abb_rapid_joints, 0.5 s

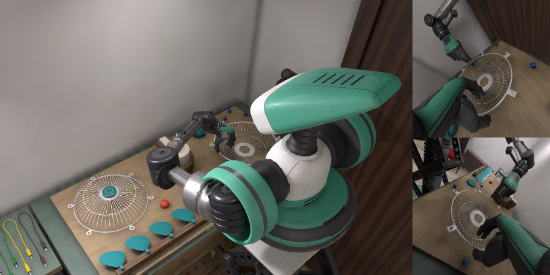R joints 38 58 -31 63 100 -92 -99, 446 -428 103, 1 1 -100, 1 100 1, 29, tips 15 25 124, 23 69 125, 6 69 125, -10 40 66, -21 39 60. L joints 73 6 -91 69 93 -49 -34, 445 -165 105, 0 0 -100, 0 100 0, 44, tips 15 -17 124, 24 -76 125, 6 -76 125, -10 -40 66, -21 -39 59. Torso joints 351. Base. Camera -349 637 1159, 56 -49 -67, -64 -77 4
T_ROB_R: MoveAbsJ [37.9,57.8,-31.0,62.6,100.0,-91.6,-98.9], vmax, fine, tool0;
T_ROB_R: g_MoveTo 29.1;
T_ROB_R: Set_thumb [15.2,24.6,124.4];
T_ROB_R: Set_index [23.4,68.6,125.0];
T_ROB_R: Set_middle [6.0,68.8,125.3];
T_ROB_R: Set_ring [-10.1,40.4,66.2];
T_ROB_R: Set_little [-21.4,39.1,59.8];
T_ROB_L: MoveAbsJ [73.1,5.6,-90.7,69.0,93.3,-48.7,-33.9], vmax, fine, tool0;
T_ROB_L: g_MoveTo 43.9;
T_ROB_L: Set_thumb [14.6,-17.1,124.0];
T_ROB_L: Set_index [23.7,-75.9,125.2];
T_ROB_L: Set_middle [6.2,-76.3,125.2];
T_ROB_L: Set_ring [-9.8,-40.1,65.8];
T_ROB_L: Set_little [-21.3,-39.1,59.1];
Set_torso [350.8];
Set_base [0.0,0.0,0.0];

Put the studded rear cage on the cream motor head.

T_ROB_R: MoveAbsJ [36.4,54.6,-31.9,58.2,98.2,-89.1,-102.6], vmax, fine, tool0;
T_ROB_R: g_MoveTo 29.5;
T_ROB_R: Set_thumb [15.3,24.2,124.4];
T_ROB_R: Set_index [23.4,68.8,125.0];
T_ROB_R: Set_middle [6.0,68.9,125.3];
T_ROB_R: Set_ring [-10.1,40.5,66.3];
T_ROB_R: Set_little [-20.5,39.1,59.7];
T_ROB_L: MoveAbsJ [68.6,4.3,-91.2,64.9,92.2,-46.2,-37.8], vmax, fine, tool0;
T_ROB_L: g_MoveTo 31.0;
T_ROB_L: Set_thumb [15.2,-26.2,123.6];
T_ROB_L: Set_index [23.7,-68.6,124.7];
T_ROB_L: Set_middle [6.1,-69.2,124.7];
T_ROB_L: Set_ring [-9.9,-40.7,65.3];
T_ROB_L: Set_little [-20.9,-38.8,58.4];
Set_base [0.0,-0.1,0.0];
